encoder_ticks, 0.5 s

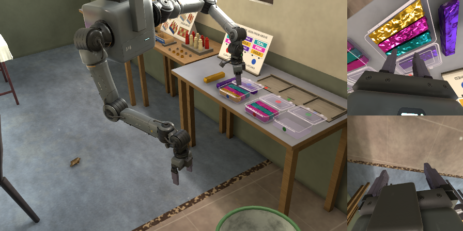R joints 8 -1 -6 79 8 -87 -3, 474 -210 752, 0 0 -100, 0 -100 0, 94. L joints 53 82 -80 103 -63 -17 142, 367 508 891, 7 9 -99, -56 83 4, 41. Torso joints 499. Base. Camera 1231 -1154 1857, -54 65 -54, 79 60 -6
2136,2034,1983,2950,2143,1057,2019,94,2651,2977,1140,3221,1334,1854,3662,41,499,0,0,2048

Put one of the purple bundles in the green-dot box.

2136,2034,1982,2950,2143,1057,2020,94,2581,3107,1109,3293,1445,1847,3838,41,499,0,0,2048
